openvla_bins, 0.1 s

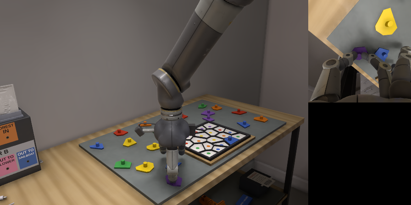R 55 206 773, 4 95 32, 6 -32 95, 10, tips 0 -18 176, 30 118 163, 0 15 178, -30 113 166. Base. Camera 487, -4 -95 -32

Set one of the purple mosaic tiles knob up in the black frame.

128 124 127 128 127 128 0 128 128 128 128 128 128 128 128 128 128 128 128 128 128 128
